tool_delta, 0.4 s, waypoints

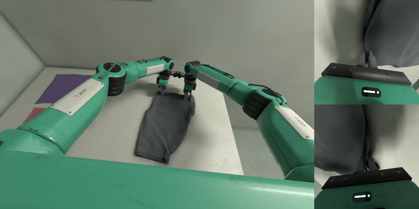R 183 667 526, -7 97 -25, 23 26 94, 12. L 36 668 563, -7 97 -25, -23 -26 -94, 10. Base. Head 6 54. Camera 1483, 0 82 58, 100 0 0

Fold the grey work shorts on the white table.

R500500502499500500493 L500501502500500500495 B500500500 E500500
